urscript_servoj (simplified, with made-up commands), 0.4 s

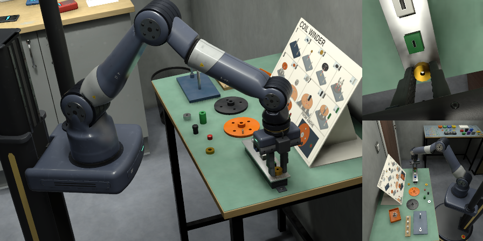R joints 11 50 65 0 65 50, 603 -107 51, 0 0 -100, 87 49 0, 23. Torso joints 494. Base. Camera 694 -1389 968, -22 84 -50, 98 19 -10
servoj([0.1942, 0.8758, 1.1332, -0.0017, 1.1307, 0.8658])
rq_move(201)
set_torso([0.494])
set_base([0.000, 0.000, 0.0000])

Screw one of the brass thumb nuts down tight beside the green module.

servoj([0.1920, 0.8723, 1.1394, -0.0049, 1.1228, 1.7301])
rq_move(255)
set_base([0.000, 0.000, -0.0001])
